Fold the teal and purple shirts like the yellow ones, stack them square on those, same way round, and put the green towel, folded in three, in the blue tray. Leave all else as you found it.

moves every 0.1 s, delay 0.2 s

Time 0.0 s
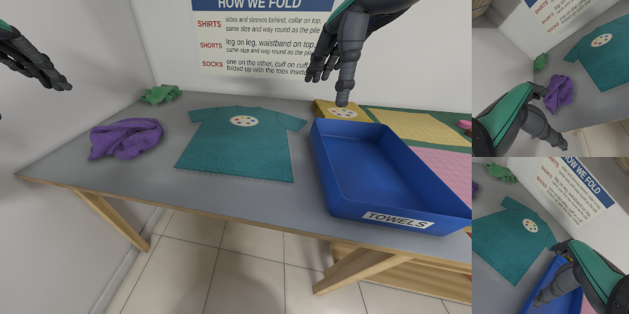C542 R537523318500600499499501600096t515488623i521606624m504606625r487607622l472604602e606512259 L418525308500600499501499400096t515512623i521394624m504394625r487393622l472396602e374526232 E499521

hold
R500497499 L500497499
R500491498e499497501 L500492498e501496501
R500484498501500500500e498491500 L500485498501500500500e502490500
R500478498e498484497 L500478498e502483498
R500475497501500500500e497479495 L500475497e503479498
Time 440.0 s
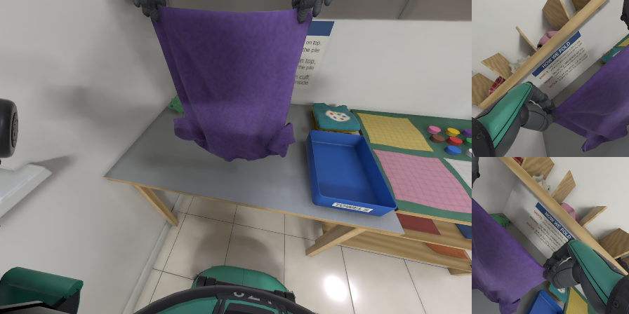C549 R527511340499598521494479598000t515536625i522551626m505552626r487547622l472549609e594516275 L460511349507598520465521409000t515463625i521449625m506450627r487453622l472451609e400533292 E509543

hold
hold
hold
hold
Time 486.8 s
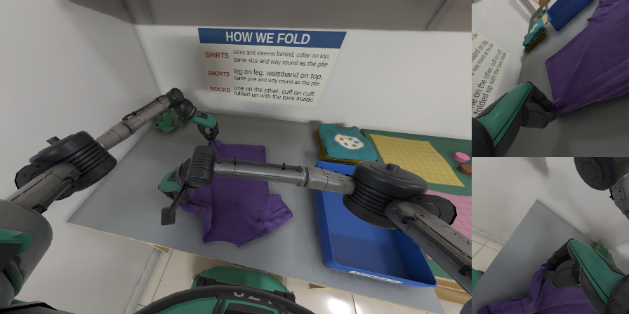C549 R452613299500600499407501537000t514537624i520552626m502548626r488547622l472549609e557567281 L466620377499600509400500494000t515459625i517445625m503450626r488453622l473451609e418560296 E509543

R491513501 L496505500
hold
hold
hold
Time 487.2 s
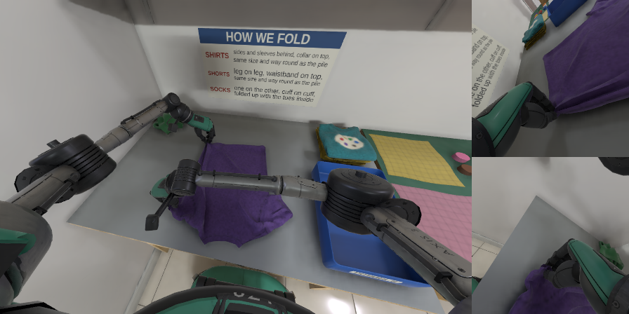C549 R445620300500600499408500540000t514537624i520552626m502548626r488547622l472549609e552569279 L463623377499600509400500492000t515459625i517445625m503450626r488453622l473451609e418561296 E509543

R500500500
hold
R498501501501501500500 L500500499
R494503501 L499501499
R489506503500503500500 L496503500500499499500
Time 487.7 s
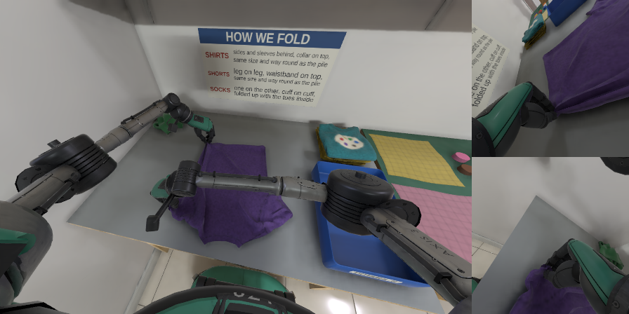C549 R445621300500600500408500540000t514537624i520552626m502548626r488547622l472549609e552569279 L463623377499600509400500492000t515459625i517445625m503450626r488453622l473451609e418561296 E509543

R485508504500504500500 L494505500500498498500
R482508505500504500500 L494505500
R480508506500504500500 L494504500
R482506505500504500500 L494503500
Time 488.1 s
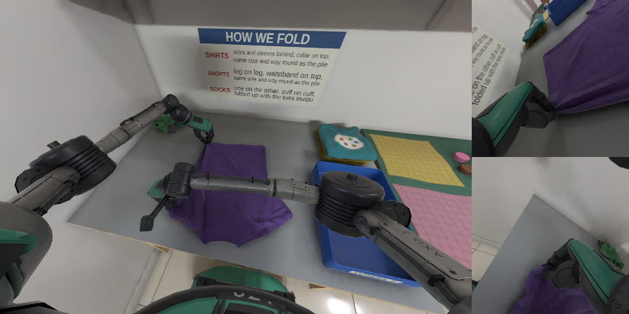C549 R440623301500600500410500543000t514537624i520552626m502548626r488547622l472549609e546571278 L461625377501600509400501491000t515459625i517445625m503450626r488453622l473451609e418562295 E509543

R486504504 L495503500
R491502502501502500500
R496501501 L499500500
hold
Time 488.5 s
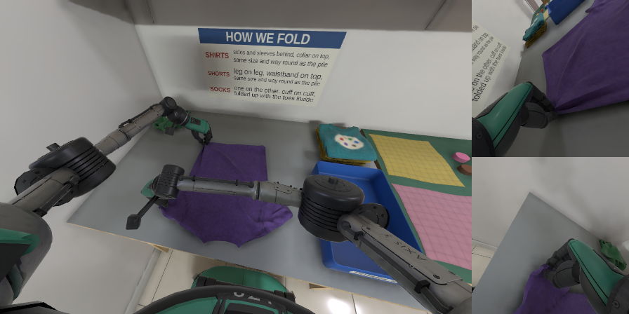C549 R434626303500600500412500547000t514537624i520552626m502548626r488547622l472549609e539571277 L459626377501600509400502491000t515459625i517445625m503450626r488453622l473451609e418562295 E509543

hold
hold
hold
R505493500500499500500 L502497500
R510486499500497500500 L504493500
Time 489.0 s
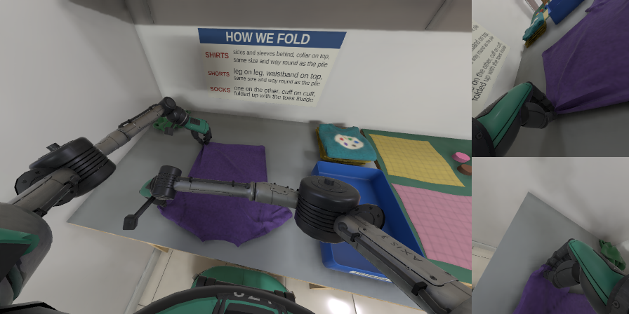C549 R433626303500600500412500548000t514537624i520552626m502548626r488547622l472549609e538571277 L459626377501600509400502491000t515459625i517445625m503450626r488453622l473451609e418562295 E509543

R517478499500496500500 L506489500
R523474498500495500500e526489510 L508488499
R529473498500494500500 L510487499500501500500
R533476497499493500500 L512488499500502501500
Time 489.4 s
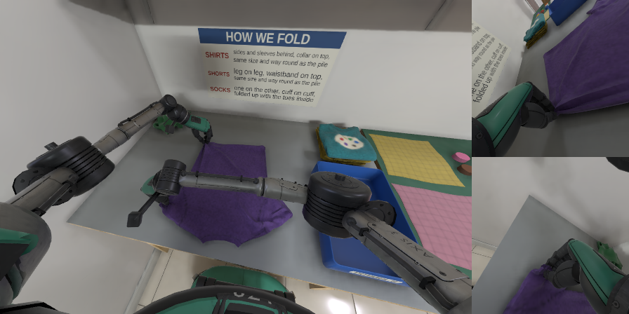C549 R439618303500600501410499543000t514537624i520552626m502548626r488547622l472549609e546568280 L461623377501600509400502491000t515459625i517445625m503450626r488453622l473451609e417561295 E509543

R536482496499492500500 L513489499500502501500
R537486496499492499500 L514492498500502501500
R538493496500493499500 L514496499500502501500
R539499496500493499500 L514499499500502501500
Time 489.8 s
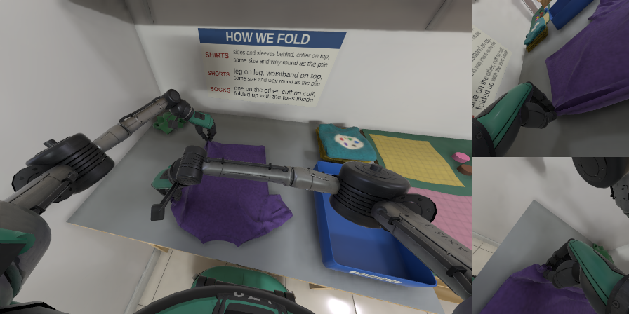C549 R453610301499600501406499534000t514537624i520552626m502548626r488547622l472549609e560565281 L466619377500600509400500493000t515459625i517445625m503450626r488453622l473451609e418560296 E509543

R540504496499493500500 L513502499500502501500
R540507496499494500500e538496491 L514504499500502501500
R538510496499494500500e535497489 L513506499500502501500
R536513497500495499500 L513507499500502501500
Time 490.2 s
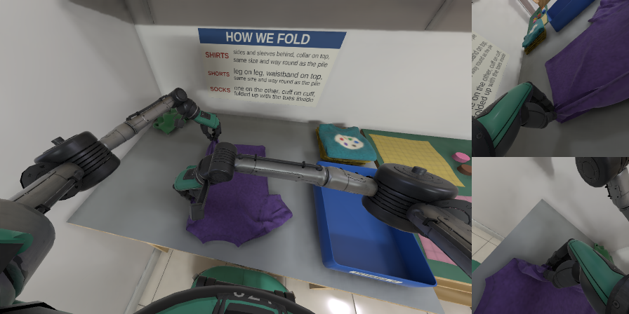C549 R468611300499600500403499525000t515537624i520552626m502548626r488547622l472549609e575565278 L471619376499600509400499496000t515459625i517445625m503450626r488453622l473451609e421560297 E509543

R532519497500495499500 L511508499500503501500
R529524497500496499500 L511509498500503501500
R523523497499497500500 L508508498500502501500
R517517498499498500500 L506506499500501501500
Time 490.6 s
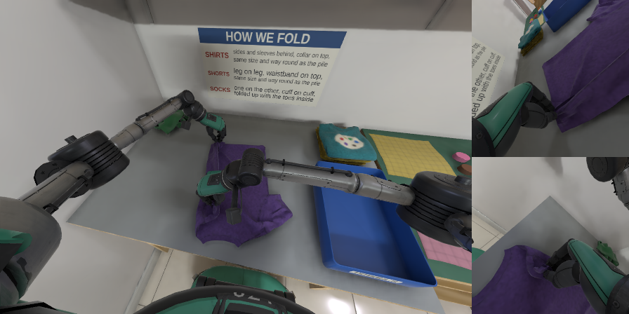C549 R482618299500600501402500519000t515537624i520552626m502548626r488547622l472549609e587565272 L476622376498600509400498500000t515459625i517445625m503450626r488453622l473451609e426561298 E509543

R509509499 L503503500
R503503500500499499500 L501501500
hold
hold
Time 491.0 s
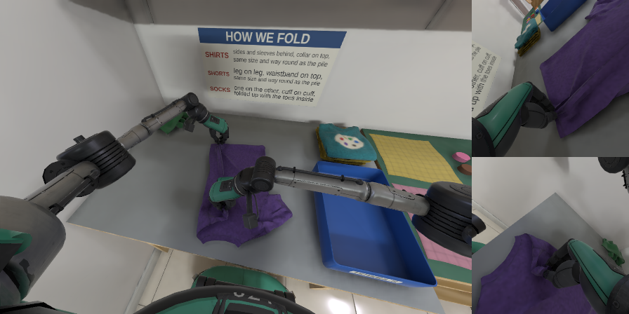C549 R486623298500600500401500517000t515537624i520552626m502548626r488547622l472549609e590566270 L478624376497600509400497501000t515459625i517445625m503450626r488453622l473451609e428561299 E509543

hold
R501501499 L504500499500501500500
R501503499 L507501499
R502504499 L509502499500502500500
R502503500 L508502500
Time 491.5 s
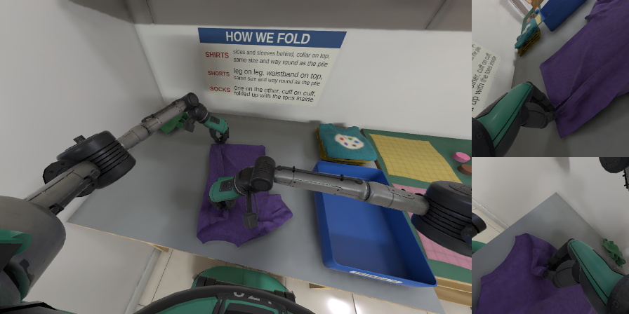C549 R487623298500600500401500516000t515537624i520552626m502548626r488547622l472549609e590566269 L479624376497600509400497501000t515459625i517445625m503450626r488453622l473451609e429561299 E509543

hold
hold
R500500500 L500499499
hold
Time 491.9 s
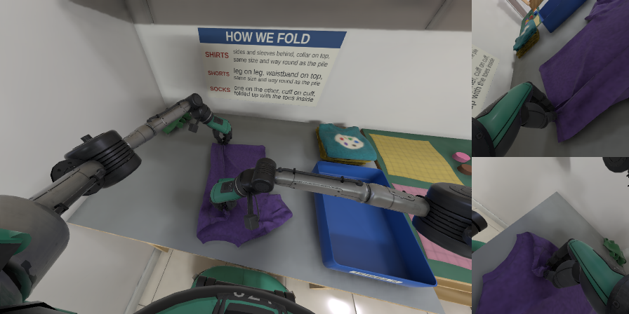C549 R487624298500600500401500516000t515537624i520552626m502548626r488547622l472549609e590566269 L481625376497600509400497503000t515459625i517445625m503450626r488453622l473451609e431561299 E509543

hold
hold
L505500500500501500500
R501500500 L508500500500502500500
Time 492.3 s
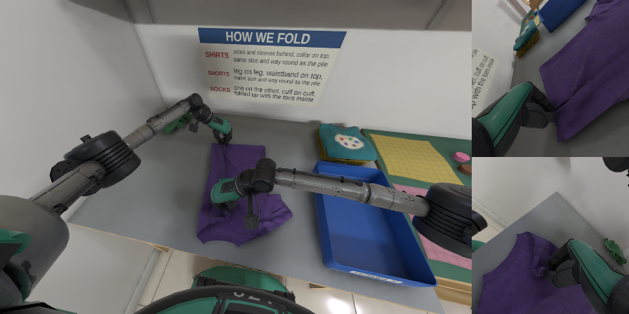C549 R487624298500600500401500516000t515537624i520552626m502548626r488547622l472549609e590566269 L481625375497600509400497503000t515459625i517445625m503450626r488453622l473451609e430561299 E509543

L507499499
hold
R500499499
L500500500
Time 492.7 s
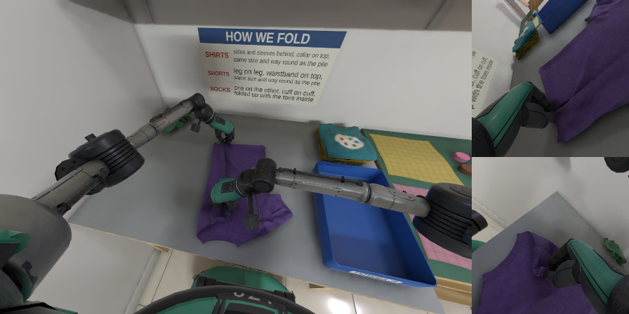C549 R487624298500600500401500516000t515537624i520552626m502548626r488547622l472549609e590566269 L483625375497600509400497504000t515459625i517445625m503450626r488453622l473451609e432561299 E509543

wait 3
R500500500
L500499500
hold
hold
Rt504530486i500484492m502493495r500502500l500502500 Lt504471485i503516493m501509495r500498500l499498500
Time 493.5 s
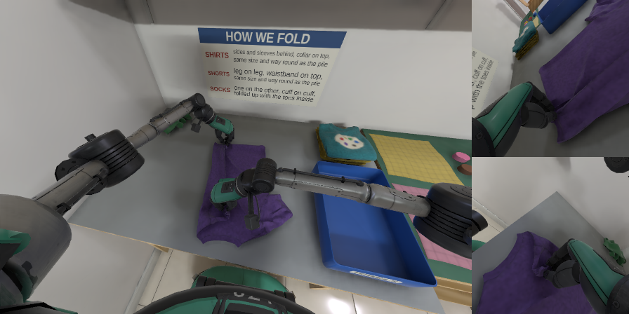C549 R487624298500600500401500516000t515537624i520552626m502548626r488547622l472549609e591566269 L483625375497600509400497504000t515459625i517445625m503450626r488453622l473451609e432561299 E509543

Rt502515494i501496498m502503499r499511501l499507501 Lt502487494i503506497m501498498r499490501l499495500
Rt501496499i502509499m501516501r500514500l499516501 Lt500507499i503493499m501491498r500486500l499484501
Rt501488501i503514501m501517501r500517500l500518500 Lt499515500i502489500m501486500r500485500l500482501
Rt500485501i502516500m501513499 Lt499518501i502488500m501486500r501491499l500487500
Rt500489501i501509500m501508499r500508500l501506499 Lt500512501i501492501m500490501r500492500l501494499
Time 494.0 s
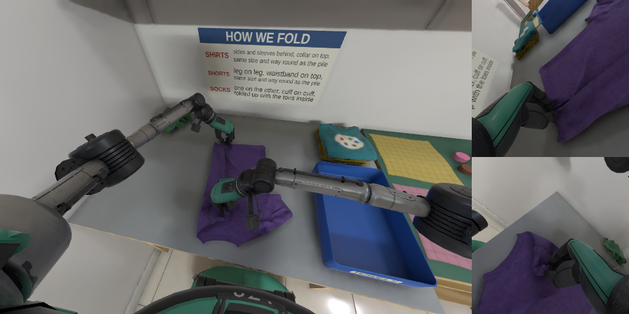C549 R487624298500600500401500516003t515538623i520557625m503557626r487558622l471560610e591566269 L483625375497600509400497504002t516460623i520442625m504445624r487442622l471441610e432561299 E509543

Rt500497500i500502499m501503499l501503499 Lt500504500i501498500r500495500l501497499
Rm500501500
Rl500501500 Lt500499500i500501500
hold
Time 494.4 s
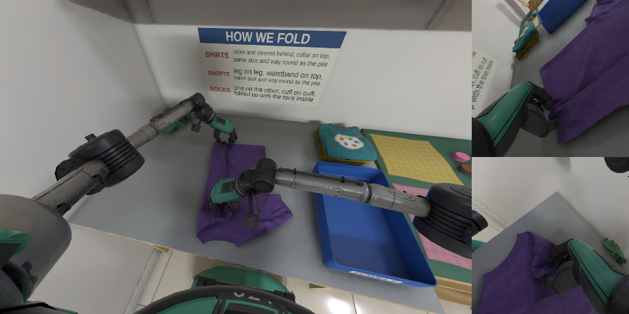C549 R487624298500600500401500516027t515525624i521568625m504568625r487568622l472569609e591566269 L483625375497600509400497504027t515475624i521432625m504433625r488433622l473431609e432561299 E509543

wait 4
R505500499 L504500499
R513500498 L512500498
R522498497 L519498497e506497502
R528494497500502501500 L521493496500498500500
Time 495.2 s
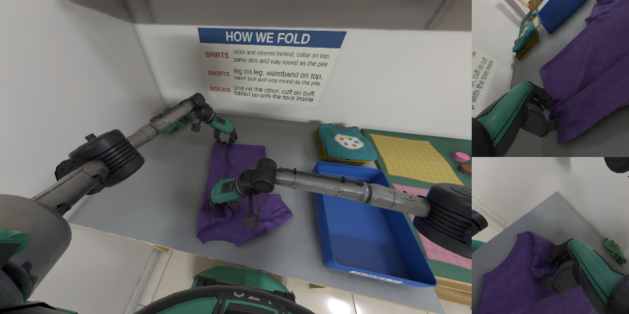C549 R489625298501600500401500516026t515526624i521568625m504567625r487568622l472570609e593566268 L484625375497600509400497504026t515474624i521433625m504433625r488432622l473430609e433561300 E509543

R528483500500504501500 L517481495499496500500
R523469504500506500500 L510467493499494500500
R519462509500506499500e516478496 L502461490499494500500
R520467513500507499500 L497466487499494499500
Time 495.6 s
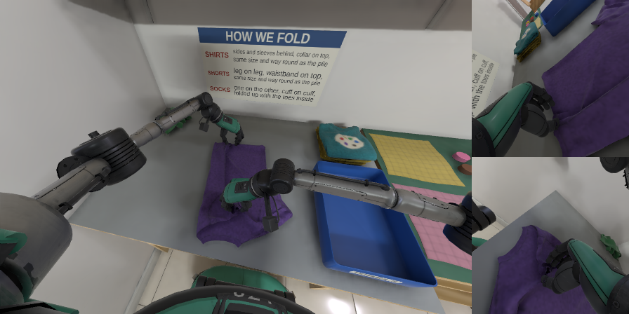C549 R499620297499600500402499520026t515526624i521568625m504567625r487568622l472570609e601562262 L492620373497600508400497501026t515474624i521433625m504432625r488432622l473430609e431559300 E509543

R522474518500507500500 L494474484498494499500
R525479523499507500500 L493479480498494499500
R527480528499507500500 L491480477499495499500
R528482531500507500500 L489482474499495498500
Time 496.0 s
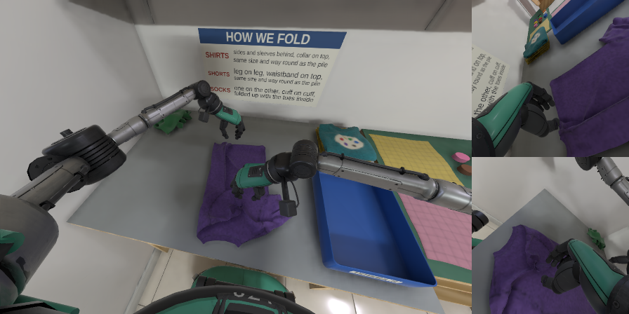C549 R507608303500600501404500529026t515526624i521568625m504567625r487568622l472570609e607555260 L491608368497600506400497492026t515474624i521433625m504432625r488432622l473430609e420557298 E509543

R528483532500507500500 L488483473499495498500
R527482533500507500500 L488483472498494499500e470493486
R525484530500507499500 L490485476498495499500e474491487
R520487523500505499500 L492488482499496499500
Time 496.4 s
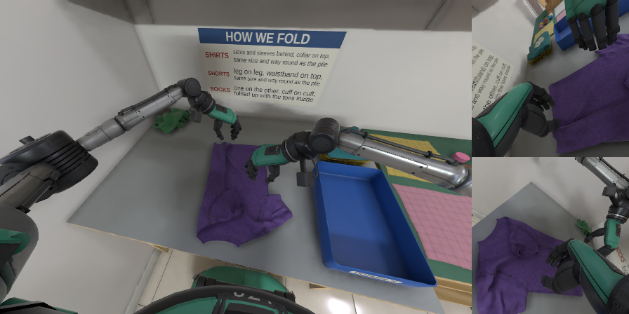C549 R519601316499600500408500538026t515526624i521568625m504567625r487568622l472570609e610551258 L487600357499600505401499485026t515474624i521433625m504432625r488432622l473430609e407556292 E509543

R512492514500503500500 L495492489499498499500
R505496506
hold
hold
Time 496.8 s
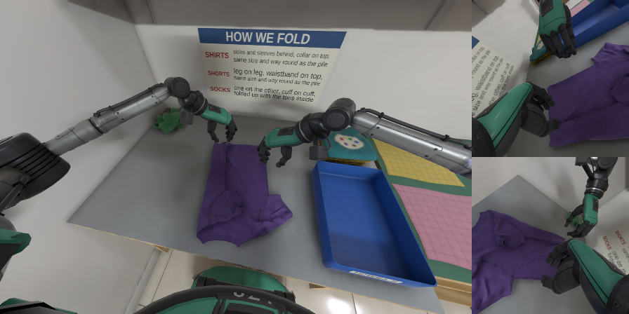C549 R525596324500600500410500544026t515526624i521568625m504567625r487568622l472570609e610549259 L484596351499600504402500480026t515474624i521433625m504432625r488432622l473430609e401554289 E509543

hold
R501501508t500497500i500503500m500503500r500503500l500503500 L502499491t500503500i500497500m500497500r500497500l500497500
R502502518501499499500t500494500i500506500m500506500r500506500l500506500 L504500480499499500500t500506500i500494500m500494500r500494500l500494500
R503504531501498499500 L506501467
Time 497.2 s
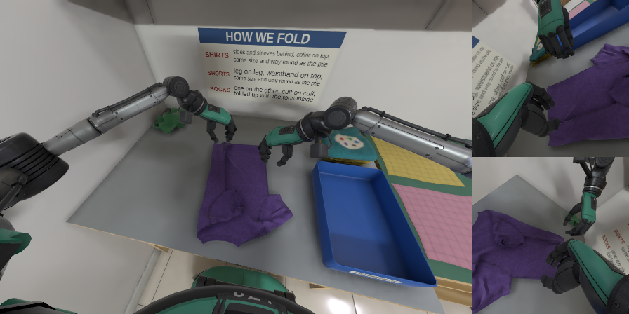C549 R526596324500600500410500544026t515526624i521568625m504567625r487568622l472570609e610549259 L484596351499600504402500480026t515474624i521433625m504432625r488432622l473430609e401554288 E509543

R504505540502498499500e482500520 L507502458499498500500
R505506545502497500500e479500523 L508501453
R505505545502497500500 L509501454498499499500
R504507540501497499500 L511502458498499499500
